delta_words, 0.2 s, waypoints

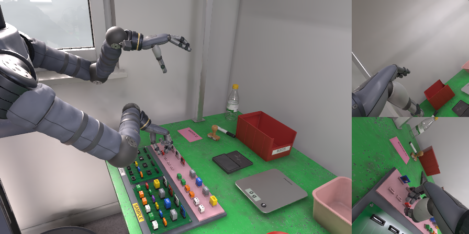R -38 631 889, 20 91 -35, 91 -4 42, 14, tips 15 32 124, 23 61 126, 6 62 126, -10 40 66, -22 39 60. L 8 230 902, 66 74 13, -73 67 -15, 96, tips 15 12 123, 21 -106 124, 4 -106 125, -13 -107 122, -28 -104 102. Base. Camera 1421, 1 46 89, 100 -3 0

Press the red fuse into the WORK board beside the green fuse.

R right 0 close 10t500505500i500494500m500495500r500500500l500500500 L near 1 tipaway 0
